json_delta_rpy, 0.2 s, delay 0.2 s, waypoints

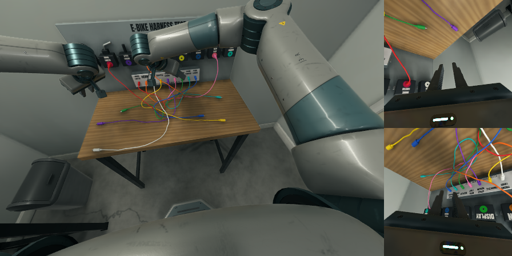R 720 -55 195, 54 -46 -70, 66 75 1, 28. L 673 370 190, 48 52 -71, -74 67 0, 28. Base. Camera 129 -11 555, 58 -10 -81, -17 -99 0

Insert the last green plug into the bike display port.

{"right": {"position": {"x": -61.3, "y": -52.3, "z": -43.5}, "rotation": {"roll": -0.2, "pitch": 0.6, "yaw": -18.1}, "grip": 0.23}, "left": {"position": {"x": -15.3, "y": -36.6, "z": -75.1}, "rotation": {"roll": 0.2, "pitch": 0.1, "yaw": 20.0}}, "base": {"forward": 0.4, "left": 0.1, "turn_left": 0.0}}
